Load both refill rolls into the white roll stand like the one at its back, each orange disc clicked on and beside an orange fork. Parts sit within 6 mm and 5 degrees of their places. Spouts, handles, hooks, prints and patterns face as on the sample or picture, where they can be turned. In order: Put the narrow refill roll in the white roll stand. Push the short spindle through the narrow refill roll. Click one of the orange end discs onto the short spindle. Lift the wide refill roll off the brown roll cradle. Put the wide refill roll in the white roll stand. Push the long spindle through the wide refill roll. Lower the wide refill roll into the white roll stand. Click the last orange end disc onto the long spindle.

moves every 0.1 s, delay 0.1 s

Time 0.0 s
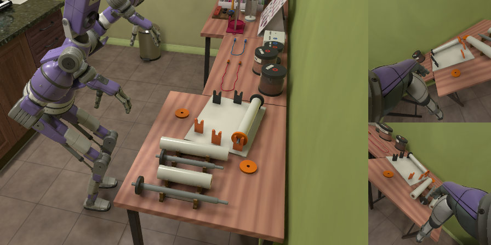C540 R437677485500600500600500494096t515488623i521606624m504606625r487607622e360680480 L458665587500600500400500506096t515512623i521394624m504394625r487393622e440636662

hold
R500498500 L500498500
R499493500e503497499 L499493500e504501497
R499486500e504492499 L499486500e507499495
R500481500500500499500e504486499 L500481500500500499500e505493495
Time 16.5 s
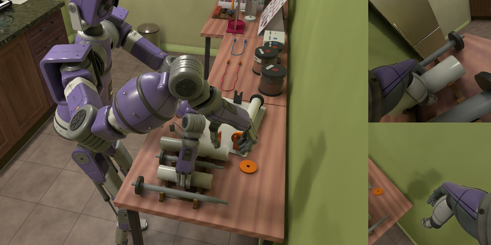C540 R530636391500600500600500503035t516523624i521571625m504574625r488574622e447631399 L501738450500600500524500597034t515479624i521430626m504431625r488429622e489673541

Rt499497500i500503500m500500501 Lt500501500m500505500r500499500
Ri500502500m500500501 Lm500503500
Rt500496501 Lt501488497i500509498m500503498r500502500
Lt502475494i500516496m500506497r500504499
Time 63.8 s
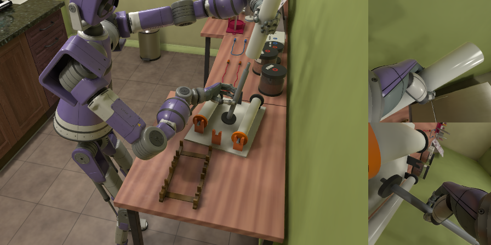C540 R555701526594520471532489594016t515531624i521563625m504563625r488562621e473689449 L566609505447504415417477551015t515468622i521435624m504441624r488437619e502628576

hold
hold
hold
hold
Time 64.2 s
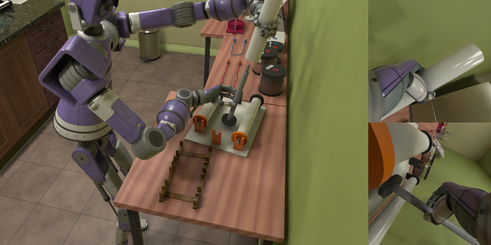C540 R555702526594519471532489594016t515531624i521563625m504563625r488562621e472690449 L566610505447504415417478551015t515468622i521435624m504441624r488437619e502628576

L497504497501500500500
L494508494502500499500
L493512494502500499500
L493514496502500499500
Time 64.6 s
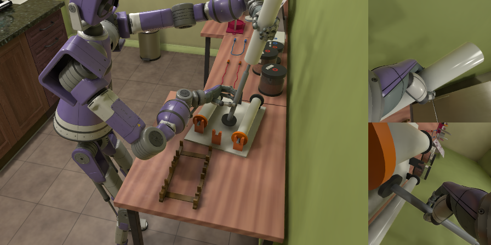C540 R555702526594519471532489594016t515531624i521563625m504563625r488562621e472690449 L564614502448506415416477550015t515468622i521435624m504441624r488437619e502631579

L495517499
Rt499520493m501494498r500499500 L497517503r500502499
L497518504
L497519504
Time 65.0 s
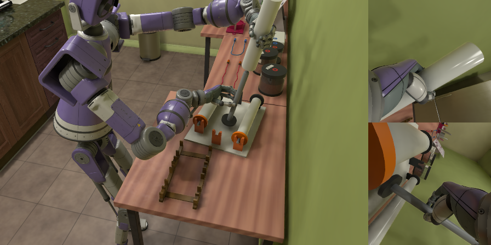C540 R555702526594519471532489594017t515531624i521563625m504563625r488563622e472690449 L562622503448507415416477550015t515468622i521435624m504441624r488437619e501637584

L497519504
L497521504
R500500500 L496523505
L496525505
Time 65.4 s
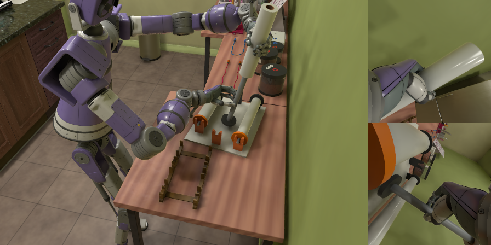C540 R555702526594519471532489594016t515531624i521563625m504563625r487563622e472690449 L561631505448507415416477550015t515468622i521435624m504441624r488437619e500644587

R500501500 L496525505e496513510
R499502500 L496526505e496513509
R499502500 L497526505e496514507
L496527505e496515506
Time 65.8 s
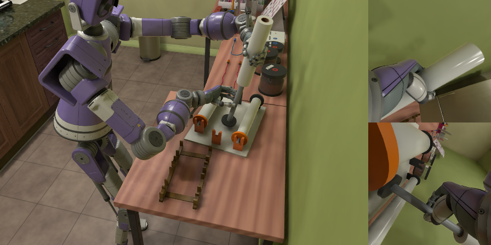C540 R555703526594519471532489594016t515531624i521563625m504563625r487563622e472690449 L560642507448507415416477550015t515468622i521435624m504441624r488437619e498650591

R500501500 L496526505e495514506
L496525505e495514505
R500502501 L497521504e497511504
L498514502
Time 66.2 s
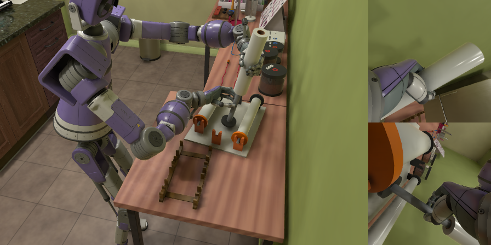C540 R555703526594519471532489594016t515531624i521563625m504563625r487563622e472690449 L558652509448507415416477550015t515468622i521435624m504441624r488437619e496656594

L499507501
L499502500t505480494i500517495r500502500
hold
hold
R499500500t499515495i500491497m500495498
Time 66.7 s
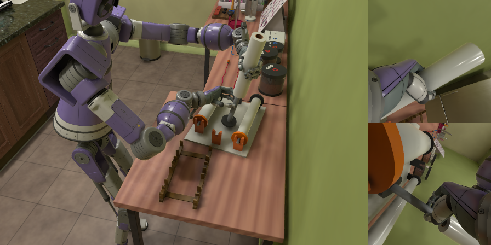C540 R555703526594519471532489594016t515531624i521563625m504563625r487563622e472691449 L558654509447507415416477550015t516468622i522435624m504441624r488437619e496657594

R498500500t500505499i500497499m500498499r500499500
R498500500t500499500i500501500m500501500r500501500
R496500501t500499500i500501500r500502500
R487498504500500501500t500499500i500502500m500502500r500503500
R477496507501499503500t500498500i500502500m500503500r500503500
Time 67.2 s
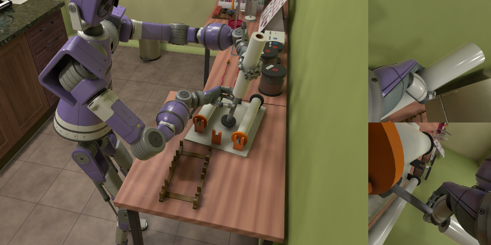C540 R552703527594519471532489594020t515529624i521564625m504564625r487565622e471691449 L558654509447507415416477550015t516468622i522435624m504442624r488437619e496657594

R468497509502499509500t500495500i500506500m500506500r500506500e498501498
R465498510504499514500t500489500i500511500m500511500r500511500e500500499
R465499511504499517500t500485500i500515500m500515500r500511500e501500502 L500500501
R469502511504499518500t500483500i500517500m500516500r500513500e502500505 L499501502
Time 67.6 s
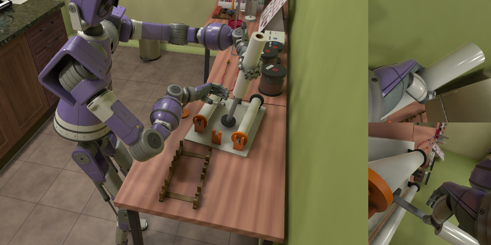C540 R540703530590534473532490594037t515521624i521573625m504573625r487573622e470692448 L558654509447507415417477550015t516468622i522435624m504442624r488437619e496657594

R474503510505499519500t500482500i500517500m500517500r500516500 L498504504t502481494r500503499
R478504509505500519500t500485500i500514500m500514500r500517500 L497507505499500499500
R480505509505500519500m500509500r500512500 L496509507498499499500
R481505510505499518500 L495510508498499498500
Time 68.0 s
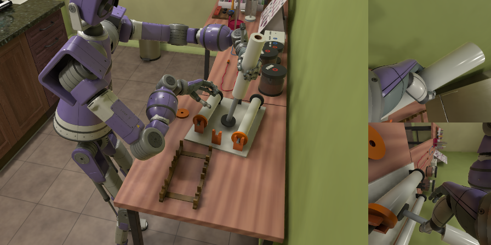C540 R528705535578559477533493594078t515500625i521594625m504593625r487593622e471692451 L557657511448506415416478550015t516468622i522435624m504442624r488437619e494660596

R482505511505499519500 L494513508498499498500
R482506511505499519500 L494514509498499498500
R482507512505499519500 L494516510498499498500
R481507513505499518500 L494517510498499498500
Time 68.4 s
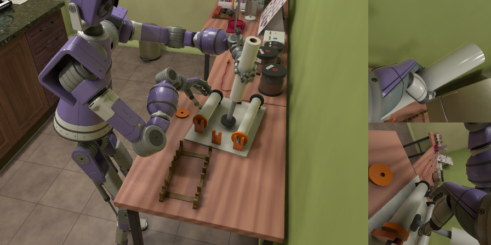C540 R520709539559579484533495594082t515498624i521595625m504595625r487596622e472692455 L555662514449505414415482549015t516468622i522436624m504442624r488437619e490665600

R481507514505499518500 L494519510498499498500
R482508514505499518500 L493520510497499498500
R482510515505499519500 L493522510497499497500
R481513516504499519500 L493524510497498497500e488515506
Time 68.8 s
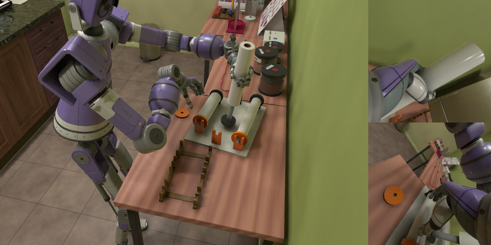C540 R510713546532594491532497595082t515498624i521595625m504596625r487596622e472694460 L552672519451502413413487548015t516468622i522436624m504442624r488437619e486672602

R480516517505499519500 L493527511496498497500e487516505
R480519517505499518500 L492529511496498497500
R482523516504499516500 L492533510496498497500e485524496
R486524514503499513500 L493533509496498496500e485525492
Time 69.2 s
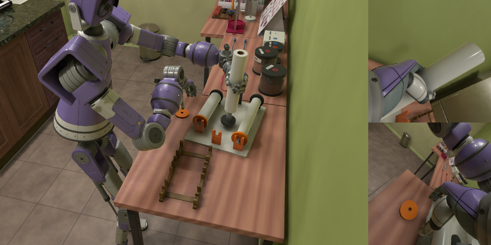C540 R501721554507600498531500595082t515498624i521595625m504596625r487596622e469697465 L549684524454499411411493546014t516468622i522436624m504442624r488437619e480680603

R491521508502500507500 L494529507496499497500
R497514503501500502500 L496521505497499498500
R500507500 L498510502
R500503499
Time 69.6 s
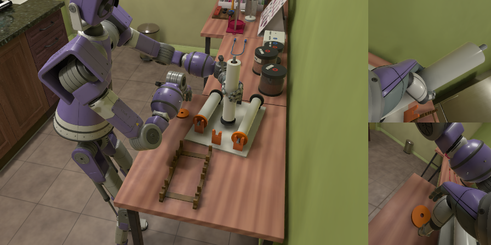C540 R498728556500600500531500595082t515498624i521595625m504596625r487596622e467699466 L547694526456497410410498544014t515468622i522436624m504442624r488437619e476686600

hold
L500500500
R500501500
R500508501
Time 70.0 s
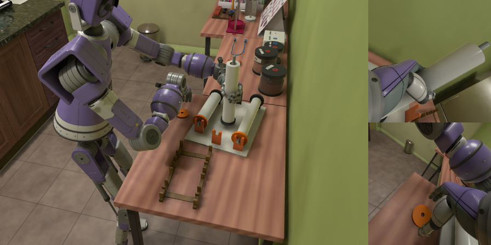C540 R498728556500600500531500595082t515498624i521595625m504596625r487596622e467699466 L547694526456497410410498544014t515468622i522436624m504442624r488437619e476686600

R500517501
R500520500
R500519500501501500500
R501516500
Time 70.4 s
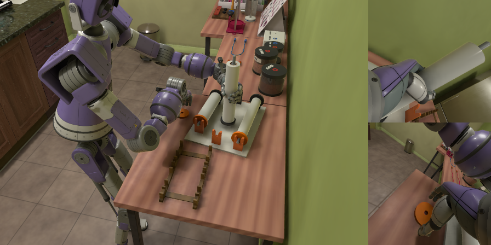C540 R498736556500600500531500595082t515498624i521595625m504596625r487596622e464701466 L547694526456497410410498544014t515468622i522436624m504442624r488437619e476686600

R500513500500500500500
R500507500 Lt504481494i498517495
R499503500
hold
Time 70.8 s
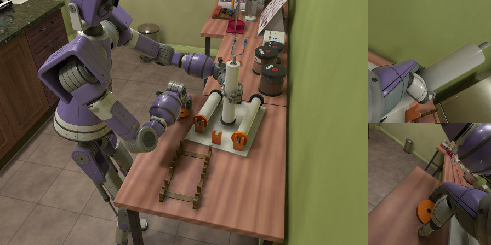C540 R499739556501600501531499595082t515498624i521595625m504595625r487596622e463702466 L547694526456497410410498544015t516468622i521436624m504442624r488438619e476686600

Rm500501500
hold
Rm500502501
Rt500503500i500497500m500497501r500498500
Rt500508500i500492500m500491501r500493500
Rt500512500i500488500m500488500r500489500
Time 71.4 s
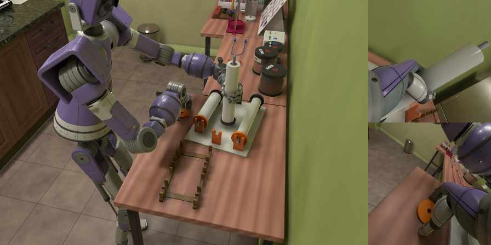C540 R499739557501600501531499595077t515501624i521592625m504594625r487593622e463702466 L547694526456497410410498544015t516468622i521436624m504442624r488438619e476686600

Rt500512500i500488500m500488500r500489500
Rt500512500i500488500m500488500r500489500
Rt500506500i500492500m500488500r500488500
Rt501505500i500497500m500501500r500496500
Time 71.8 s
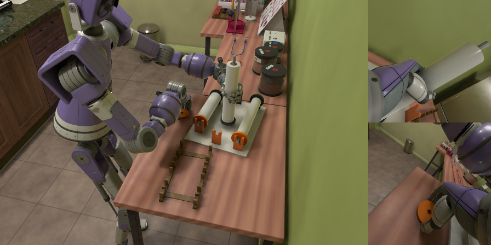C540 R499739557500600501531499595060t514507624i521582626m504580625r487577622e463702466 L547694526456497410410498544015t516468622i521436624m504442624r488438619e476686600

Rt502519498i499491499m500499499
Rt502532495i499484498m501496499
Rt502534494i499481497m501493499
Rt502534493i499477496m501488498r500499500
Ri499476496r500496500
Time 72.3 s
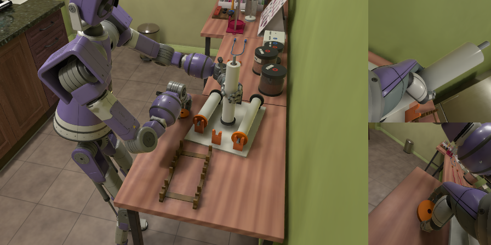C540 R498739556500600501531499595057t515511624i521583625m504582625r487578622e463702466 L547694526456497410410498544015t516468622i521436624m504442624r488438619e476686600

R500501499
R500491499t502534493r501494499
R501478499
R503462499500501500500
R506453497500502500500e519485501
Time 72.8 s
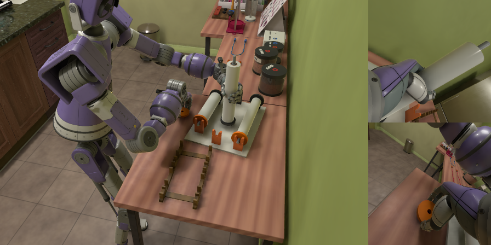C540 R499733556500600500532500595057t515510624i522582625m504581625r488576622e466700466 L547694526456497410410498544015t516468622i521436624m504442624r488438619e476686600

R509448495500503500500
R511447494500504500500
R512448493500504501500
R514448492500504501500
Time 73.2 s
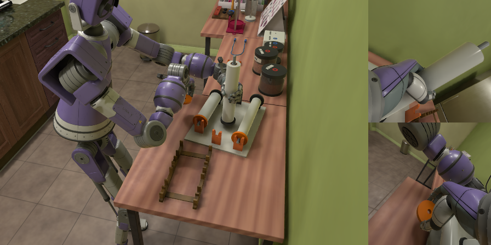C540 R503711554500600501536499593057t515510624i522582625m504581625r488576622e475692467 L547694526456497410410498544015t516468622i521436624m504442624r488438619e476686600

R516448492500504500500
R516449492499505500500e528463498 Lt502481494i499517494
R517451491500506500500e531453489
R520450490500506500500e529448486
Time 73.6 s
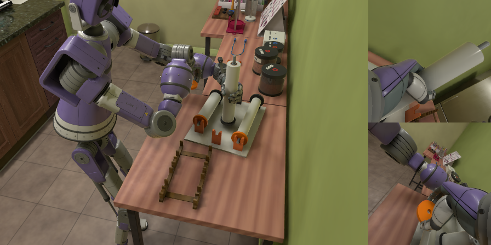C540 R509689550500600500542500591057t515510624i522582625m504581625r488576622e486677466 L547694526456497410410498544014t515468622i521436623m504442624r488438619e476686600

R523452489500507500500e522453490
R524453488500508500500e517454492
R525454487500508500500e513456492
R527455487500509500500e510461497
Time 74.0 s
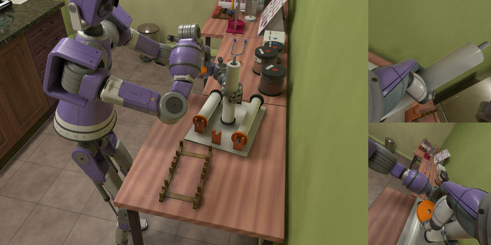C540 R519669546500600500552500586057t515510624i522582625m504581625r488576622e494657462 L547694526456497410410498544014t515468622i520437623m504442624r488438619e476686600

R530456487500510500500e507464500
R532460487500510499500e505461497
R536462485500511499500e503461497
R538467484500512499500e502468502
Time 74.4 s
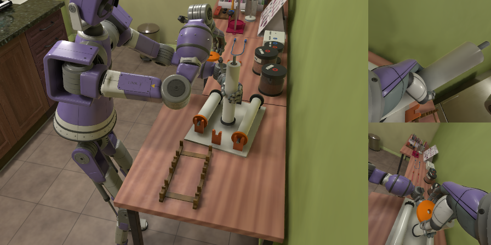C540 R532650540500600500564500577057t515510624i522582625m504581625r488576622e496641462 L547694526456497410410498544014t515468622i520437623m504442624r488438619e476686600

R538478485501512499500e501479505
R537489487501512499500
R526501491500509499500
R515508495500505500500
